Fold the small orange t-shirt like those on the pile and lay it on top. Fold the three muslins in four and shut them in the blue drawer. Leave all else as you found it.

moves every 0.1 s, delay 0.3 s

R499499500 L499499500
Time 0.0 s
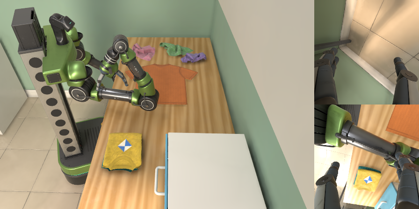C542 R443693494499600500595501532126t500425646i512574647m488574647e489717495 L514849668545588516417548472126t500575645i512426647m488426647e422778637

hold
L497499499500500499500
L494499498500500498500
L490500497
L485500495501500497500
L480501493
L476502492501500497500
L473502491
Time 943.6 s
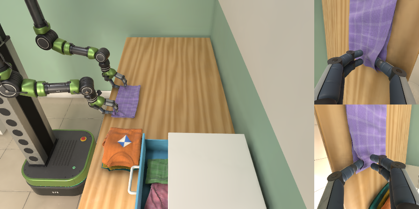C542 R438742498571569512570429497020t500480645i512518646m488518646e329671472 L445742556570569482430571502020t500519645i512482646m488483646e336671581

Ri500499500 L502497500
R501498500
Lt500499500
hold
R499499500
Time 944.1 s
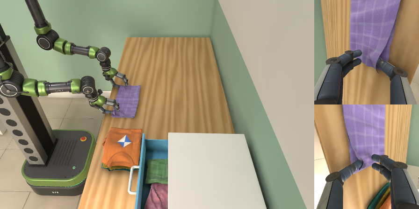C542 R439741498570570512571430497022t500480645i512519646m488519646e330671472 L447741556569570483429570503023t500521645i512480646m488481647e337671581

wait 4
L499499499
hold
hold
hold
R495499499 L496499501
R490499497 L491499503
R484499495 L485499506
R480499494 L480500508
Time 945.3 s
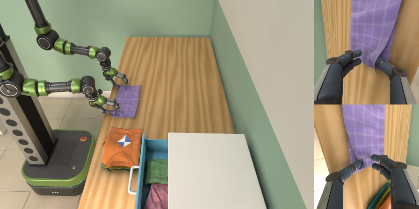C542 R440741498570570512571430497022t500480645i512519646m488519646e330671472 L447741556569570483429570503022t500520645i512481646m488481647e338671581

R476499493 L476499509
R474499492 L474498510
R474495493 L475492510
R476491494 L477487509
R483491497 L484488506
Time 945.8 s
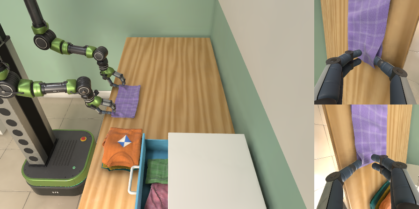C542 R433740496570570512571430497022t500480645i512519646m488519646e324671471 L441741558569570483429570503022t500520645i512481646m488481647e332671582

L491492503
hold
hold
hold
hold
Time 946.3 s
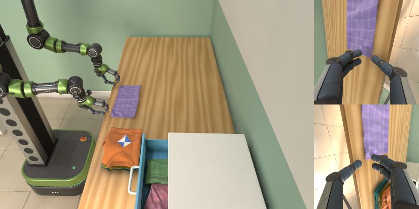C542 R425738494570570512571430497022t500480645i512519646m488519646e316670469 L433737562569570482429570503022t500520645i512481646m488481647e323671583

R497499500t500491500i500509500m500509500 L498497499499499501500t500509500i500492500m500492500
R495499500500499499500 L498493499498497502500t500518500i500483500m500483500
R491498501501499498500m500507500 L498487499496493504500t500524500i500476500m500476500
R488497501501498497500 L499481499494489505500t500527500i500473500m500473500
R484495502502498496500 L499477498492486506500t500527500i500472500m500472500
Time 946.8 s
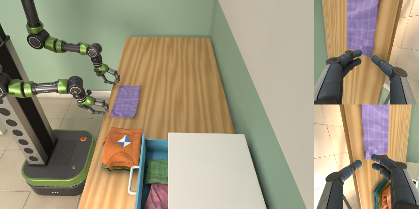C542 R425738494570570512571430497025t500478645i512520646m488521646e316670469 L433737562569571483429570502025t500521645i512479646m488479647e323671583

R482494502502497496500 L499475497490484507500t500527500i500474500m500474500
R480495502503497495500 L500477496490483508500i500483500
R480495503503496495500 L501480496490482508500i500489499m500489499
R480496503503496494500 L502484495490482508500
R481497504503496494500 L503487493490482509500
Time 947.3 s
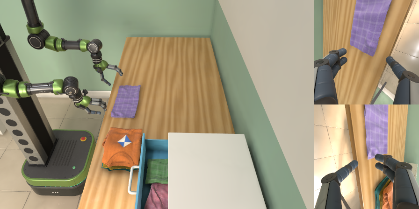C542 R420737494572567515568427497039t500471645i512528646m488528646e309669467 L432729561566574487425564485102t500560646i512441647m488441648e324671583

R482499504502496494500 L505489490490482509500
R483499504502496494500 L507490487490482509500
R484500505503496494500 L508492485490482509500
R484500504503497494500 L510492483490482509500
R485500505503496494500 L511493481489482509500
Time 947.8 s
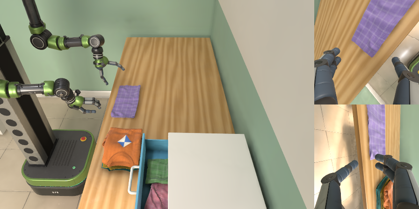C542 R413735496576561522563422498039t500471645i512528646m488528646e300666465 L434723559559580492425551457122t500570646i512431647m488431647e328671583

R485500504503496494500 L512494480489482509500
R486500505503496494500 L512495479490482509500
R486501505503496494500 L513497479490482509500
R486501505502496494500 L513499478491482509500
R486501505503496494500 L512502478493481509500
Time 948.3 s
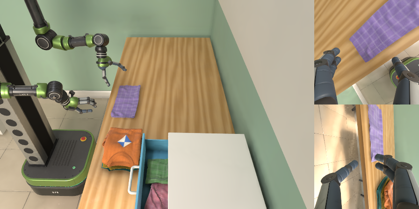C542 R407735498580553529556417498039t500471645i512528646m488528646e292663463 L438720552550587494435533432122t500570646i512431647m488431647e337671581

R487500505503496494500 L513505477494481509500
R488500505503496494500 L513508476495480509500
R488501506503496494500 L514512475495480509500
R489501506502496494500 L515515474495480508500
R489501506502496494500 L516518472495480508500
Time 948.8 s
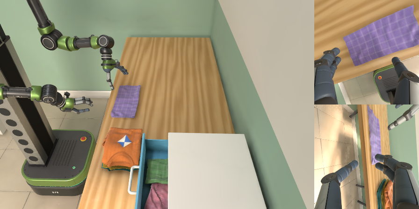C542 R401735500582545535549413498039t500471645i512528646m488528646e287661461 L443720542539592496453516413122t500570646i512431647m488431647e346670579

R490501506502496494500 L516520472495480508500
R492501506503497494500 L515520473495482508500
R493501505502497495500 L513519476495484507500
R494501504502498496500 L510515481496488505500
R496500504 L506511487498491503500
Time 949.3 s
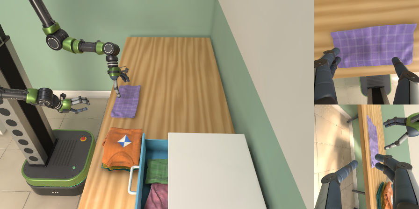C542 R397736503583537541541409497039t500471645i512528646m488528646e284659459 L449727531527596500479506402122t500570646i512431646m488431647e356668575

R497500503501499499500 L503506493
hold
hold
hold
hold
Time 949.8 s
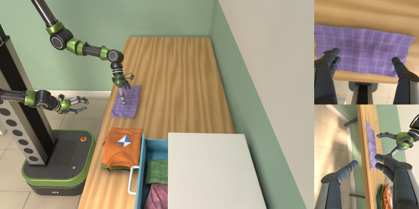C542 R395736504584531544537407496039t500471645i512528646m488528646e284658458 L453734524520598500496501400122t500570646i512431646m488431647e363666571

hold
L498503501
R499499500 L498506501
L497512501501500500500
L498516501
L498519501502500500500
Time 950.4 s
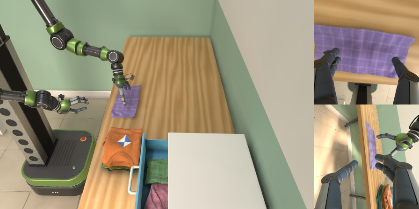C542 R395736504584531545537407496039t500471645i512528646m488528646e284658458 L454735523520598500496500400122t500570646i512431646m488431647e363665571

L499519501
L499517500
L499513500
L499508500
hold
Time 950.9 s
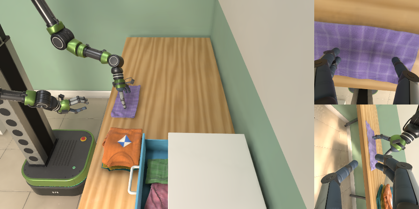C542 R395736504584531545537407496039t500471645i512528646m488528646e283658459 L453742524519598502496502400122t500570646i512431646m488431647e364665570

L498502501500501500500
L498501501500503500500
L498501502500506500500
L498501502501509500500
L497501503501512500500
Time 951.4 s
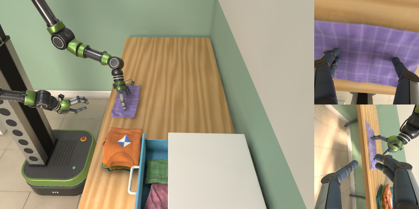C542 R395736504584531545537407496039t500471645i512528646m488528646e283658459 L453744524520598501496502400122t500570646i512431646m488430647e365664570

L497501503501514500500
L496501503500516500500
L496501503500518500500
L496501504501519501500t500499500
L497501504501519501500m500501500
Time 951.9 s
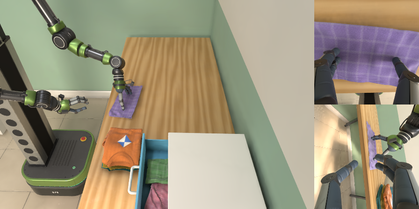C542 R395736504584531545537407496039t500471645i512528646m488528646e283658459 L453744524520598498481502402123t500571645i512431646m488430647e367664570

L497501504501519500500
L497501503500519500500
L496501503500519500500
L496501503500519500500
L496501504501519500500
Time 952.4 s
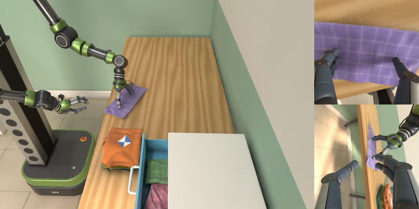C542 R395736504584531545537407496039t500471645i512528646m488528646e283658459 L452744525519598493457502410123t500571645i512431646m488431646e371662570

L497501504501518500500
L498501503501513501500t500498501
Lm500500501
hold
hold
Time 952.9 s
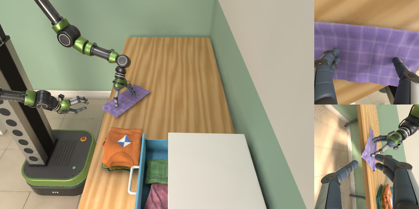C542 R395736504584531545537407496039t500471645i512528646m488528646e283658459 L451744526517598488435502424123t500571645i512431646m488431646e375660569

L498501501m500501501
hold
L498501501500502500500
L498501502500504500500
L497501502500507500500m500502500
L497501503500510500500
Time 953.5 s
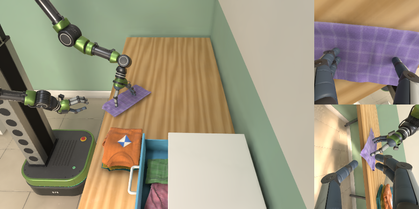C542 R395736504584531545537407496039t500471645i512528646m488528646e283658459 L451744526515598488432502427123t500571646i512431646m488430647e377659569

L496501503500513500500
L496501503500516500500
L496501503500518500500m500501500
L496501503500519500500
L495501503500519500500
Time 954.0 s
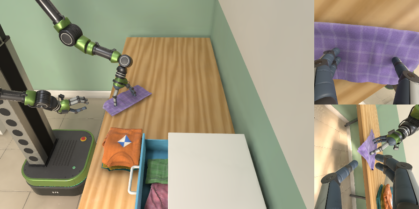C542 R395736504584531545537407496039t500471645i512528646m488528646e283658459 L450744527514598486424502435122t500570646i512431646m488431647e378658569

L495501503500519500500
L495501503500519500500
L495501504501519500500
L495501503501519500500
L496501503501519500500
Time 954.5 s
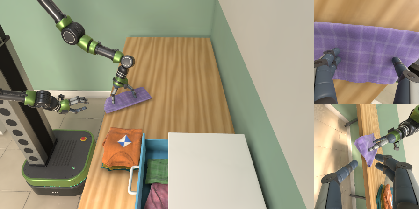C542 R395736504584531545537407496039t500471645i512528646m488528646e283658459 L449744528510598482410502457122t500570646i512431646m488431646e383655567

L496501503500519500500
L496501503500518500500
L496501503500516500500t500499500
L496501503500513500500t500499500
L497501502501510499500t500500499m500501500
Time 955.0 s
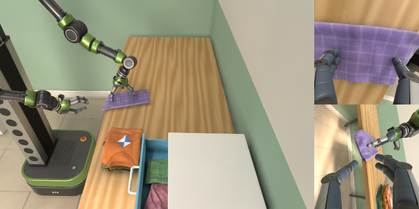C542 R395736504584531545537407496039t500471645i512528646m488528646e283658459 L448744529505598480402502483122t500570646i512431646m488431646e388652565

L497501502t500501500
L498501501500504500500
L498501501500502500500t500500501
Lm500500501
hold
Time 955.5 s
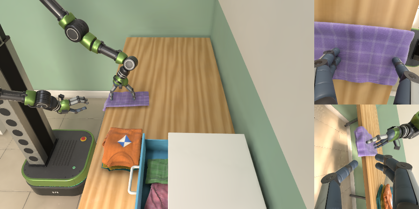C542 R395736504584531545537407496039t500471645i512528646m488528646e283658459 L447744529503598480400502498123t500571645i512431646m488431646e390650564

hold
L498501501t500499500
hold
Lt500499500
hold
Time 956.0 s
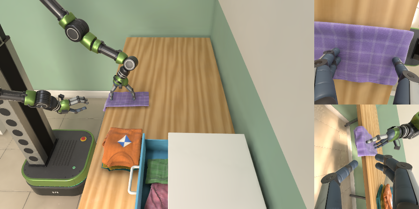C542 R395736504584531545537407496039t500471645i512528646m488528646e283658459 L447744529502598480400502499123t500571646i512431646m488430647e391649564

hold
L500501502500501500500t500498500m500501500
L503501503
L506501504500502500500
L507501505500502500500t500499501
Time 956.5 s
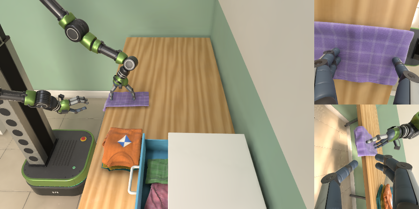C542 R395736504584531545537407496039t500471645i512528646m488528646e283658459 L447744529502598480400502499123t500571645i512431646m488430647e391649564

L508501505500502500500
L506501505500502500500
L504501504
Lm500499500
L500501502t500497501
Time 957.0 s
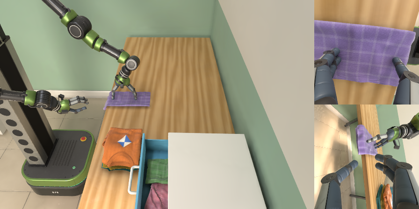C542 R395736504584531545537407496039t500471645i512528646m488528646e283658459 L450744530502598480400502501123t500572645i512431646m488431647e396645563

hold
hold
Lt500497501
hold
Lt500497501
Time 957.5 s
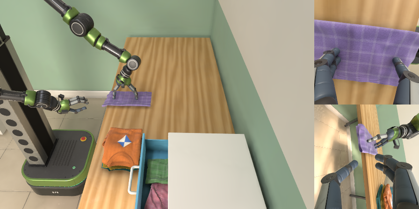C542 R395736504584531545537407496039t500471645i512528646m488528646e283658459 L451744531501598480400502502124t500571645i512431646m488430647e399641562

L499499501500500499500t500496501
L499495501500500497500i500501500m500501500
L497488501500500494500t500490500i500510500m500509500
L495480501500501491500t500488500i500512500m500512500
L492474502499501487500t500489500i500512500m500511500
L489471504497501485500t500489500i500512500m500511500
L486471506495501483500t500489500i500512500m500511500
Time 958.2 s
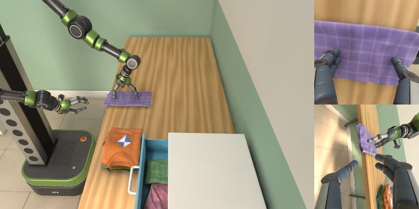C542 R395736504584531545537407496039t500471645i512528646m488528646e283658459 L451743531504598480400504502116t500567646i512433647m488433647e394647564

L484473508495502482500t500489500i500512500m500511500
R500500501 L482476510494502482500t500489500i500512500m500511500
R501501501 L481480511494502482500t500489500i500512500m500512500
R503502503 L479485513494502481500t500489500i500511500m500512500
R505504504500500499500 L476491513495502481500t500495500i500505500m500505500
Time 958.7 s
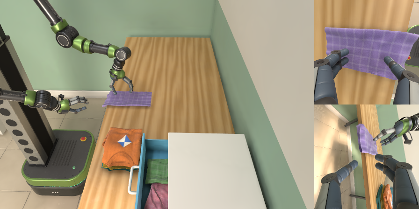C542 R395736504584531545537407496039t500471645i512528646m488528646e283658459 L448732532524594476403525503080t500549646i512453647m488451647e370663570

R508506506 L473495514495503481500t500495500i500504500m500505500
R510507507499500499500 L470498515496503482500t500495499i500504499m500504499
R511508507499500499500 L467499517496503482500t500487497i500510498m500510498
R511509507499499499500 L464499518496503482500t500497500i500502500m500502500
R512509507 L463500518495503481500t500503501i500498501
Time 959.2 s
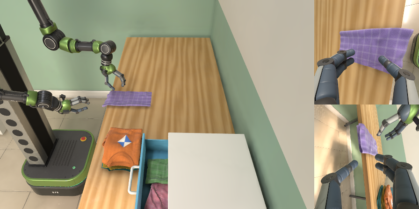C542 R397737506584531545536407496039t500471645i512528646m488528646e286659458 L440726537546583467413550503055t500537646i512465647m488463647e346670578

R512509508499500499500 L464500517495503481500t500506501
R512508508499500499500 L465504517496503481500
R512508508499500499500 L465510517497503482500
R512509507499500499500 L466519517497504482500
R512509508 L468527516497504481500
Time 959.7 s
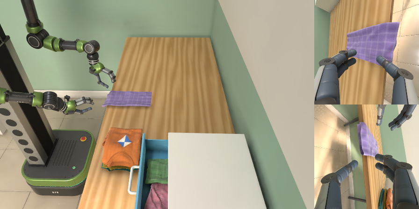C542 R402741508584530545535406497039t500471645i512528646m488528646e292663458 L426726544564566460429571503048t500533646i512468647m488467647e319670585

R512509508500500499500 L474534513497504481500
R512509508500500499500 L483539509497503482500
R512509507 L493540505498503484500
R511508506499499499500 L503538501498502487500
R509506505 L508531499499502491500
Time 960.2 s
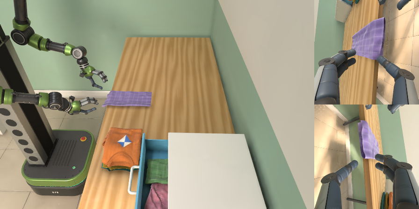C542 R407745512585529545533406498039t500471645i512528646m488528646e299665459 L413733550576545453451587502050t500534645i512467647m488467647e299665586

R506505504 L508523499499501494500
R503503503 L506514499
hold
hold
hold
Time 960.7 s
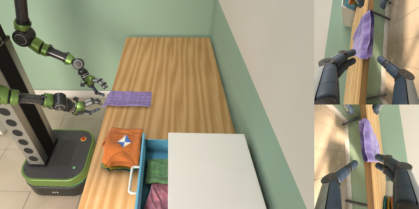C542 R411748514585528545532405499039t500471645i512528646m488528646e304667461 L414748551581529449467594501050t500534645i512467647m488467647e303666584

hold
R503500502t500497500i500503500m500503500 L503500496t500503500i500497500m500497500
R508499505 L508501492
R514500509 L516502488
R518501511 L521502487
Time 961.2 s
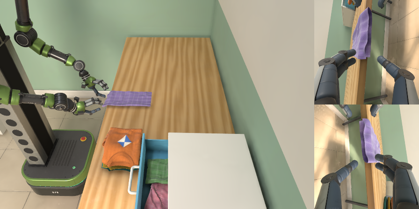C542 R412748515585528545532405499040t500471645i512528646m488528646e305667461 L415749551581528449468595501050t500534645i512467647m488467647e305667584

R520501511 L523501488
R519500509 L520500491
R515498506 L513496495
R509495503 L505493498t500499500i500501500m500501500
R504493502 L497492500t500496500i500503500m500503500
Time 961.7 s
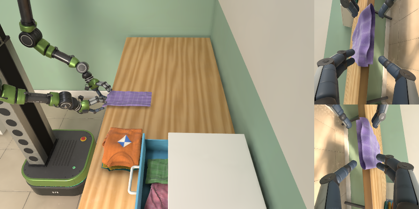C542 R418748518585528545532405499045t500468645i512530646m488530646e310669463 L422750546581528449468595501055t500537645i512464647m488465647e311668585

R500492501 L492492500t500497500
R497492500t500503500i500497500m500497500 L490491500t500496499i500504499m500504499
R497492500 L490490500t500490498i500509498m500508498
R497493500t500504500 L491490500t500499500i500501500m500501500
R498493500t500510498i500492499m500492499 L493490500t500494500i500505500m500505500
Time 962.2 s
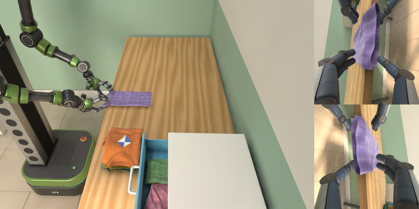C542 R421746520585528545532405499045t500468645i512530646m488530646e313669464 L423748545581528449468595501050t500534645i512467647m488467647e312669585

R498494500t500502500i500499500m500499500 L498490500t500499501i500502501m500501501
R499495500t500507499i500494499m500494499 L501491500t500497500m500502500
R500496500t500500501i500498500m500498500 L504494500t500490498i500508499m500508499
R501497500t500503500i500497500m500497500 L506497500t500497500i500504500m500504500
Rt500498501i500500501m500500501 Lt500499501m500504501
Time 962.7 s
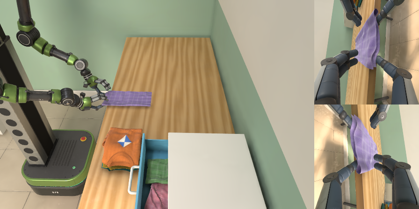C542 R421744520585528545532405499032t500476645i512525646m488525646e311669463 L420744545581528449468595501038t500527645i512473646m488472646e307667586

R501499500 L503500500t500499500i500502500m500501500
R501499500 Lt500501501i500500501m500501501
hold
Li500499500
hold
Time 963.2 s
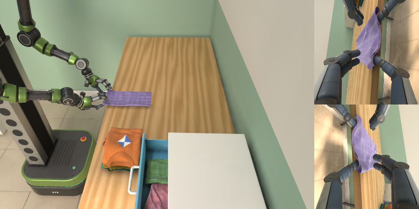C542 R421743520585528545532405499029t500476645i512523647m488523647e310669463 L422743545581528449468595501029t500523645i512477646m488477646e308668586

hold
R499497500 L500496500
R499494500 L501493500
R500493500 L502493500
R500494500500500499500t500503500i500497500m500497500 L504494500t500498500i500503500m500502499
R500497500501501498500t500504499i500497499m500497499 L503497500500500498500t500496499i500502500m500504499
R499500500501501497500t500503500i500497500m500497500 L501500500499500497500t500497500i500503500m500504500
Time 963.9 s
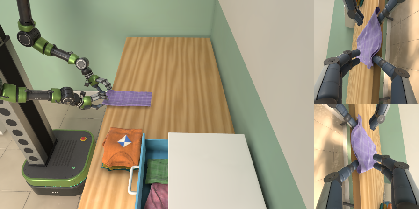C542 R421742520585528545532405499030t500476645i512523647m488523647e310669463 L422741545581528449468595501030t500524646i512477646m488477647e308668586

R498503500t500504499i500497499m500497499 L499503500t500497499m500503499
R498503500t500509497i500493498m500493498 L498503500t500491497i500507498m500507498
R498503500501500499500t500502500i500498500m500498500 L498503500499499499500t500496500i500504500m500503500
R499503500t500504499i500496499m500496499 L498503500i500504501m500503501
R498504500501500499500t500499502i500500501m500500501 L498504500t500499502i500502501m500502501
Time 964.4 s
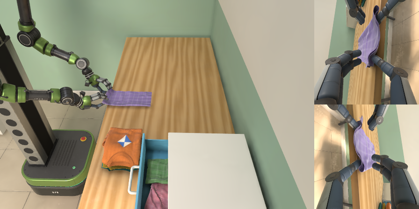C542 R421741520586526545530405498022t500480645i512519646m488519646e310669463 L423741545582526449470595500022t500520645i512480646m488481646e308668586

R498504500t500502501i500497501m500497501 L498504500500500499500t500497501i500504500m500504500
R498504500500500499500 L499503500499500498500t500496500i500505500m500505500
R498503500500500498500t500504501i500496501m500496501 L499503500t500495500i500505500m500504500
R498503500t500504500i500495500m500495500 L498503500t500495500i500505500m500504500
R498503500t500504500i500495500m500495500 L498503500t500496500i500505500m500505500
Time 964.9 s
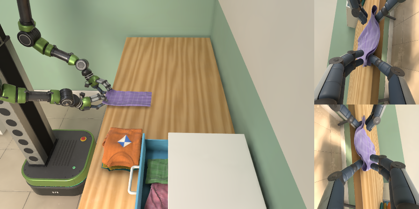C542 R421743520586524545529404497014t500484645i512515646m488515646e310669463 L423743545583524449471596499011t500515645i512486646m488487646e309668586

Rt500505500i500494500m500494500 Lt500495500i500505500
Rt500505500i500495500m500495500 Lt500495500i500505500m500505500
Rt500505500i500494500m500495500 Lt500495500i500505500m500505500
Rt500505500i500494500m500494500 Lt500495500i500506500m500505500
Rt500506500i500494500m500494500 Lt500496499i500507499m500506499
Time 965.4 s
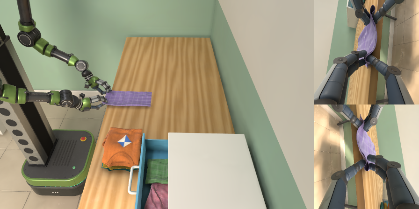C542 R420744520586523545527404497001t500490645i512509647m488509647e310669463 L422744545583523449472596498000t500508645i512493647m488493647e309668586

Rt500505499i500494499m500493499 Lt500491496i500508497m500507497
Rt500512494i500490495m500490495 Lt500481490i500515492m500515493
Rt500521488i500482491m500482491 Lt500474484i500521488m500520489
Rt500527484i500477488m500478488 Lt500474484m500520489
hold
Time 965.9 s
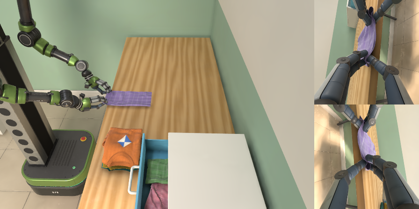C542 R420744520586523545527404497000t500492647i512506649m488506649e310669463 L422744545583523449472596498000t500507647i512495648m488495648e309668586

hold
hold
hold
hold
hold
hold
Lt500475485
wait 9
R498497500 L498497500
R497494500501500501500 L497494500500500501500
R494488500501500502500 L494488500500500502500
R492483500500500504500 L491483500500500504500
R490477501500500505500 L489477500500500505500
R488473501500500507500 L488473500500500506500
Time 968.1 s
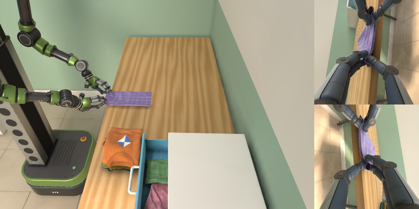C542 R420743520586523545528404497000t500493646i512505648m488504647e310669462 L422743545583523449472596498000t500506646i512495648m488496647e308668586

R488470500500500507500 L488471501500500507500
R488470500500500508500 L488470501500500508500
R489469500500500508500 L488470500500500508500
R489469501501500508500 L489469500500500508500
R489469501501500508500 L489469500500500508500
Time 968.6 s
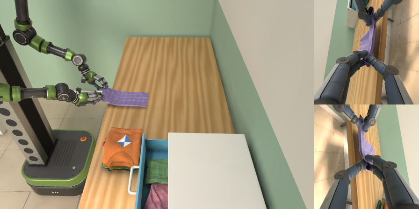C542 R416734520584530545535406496000t500493646i512505648m488503647e304667459 L418734546581530449465594499000t500506646i512495647m488496647e302666587

R489470501501500508500 L489469500500500508500
R490472500500500508500 L489472500500500508500
R492475500500500507500 L491475500501500507500
R494481500500500505500 L494481500500500505500
R496487500500500503500 L496487500500501503500
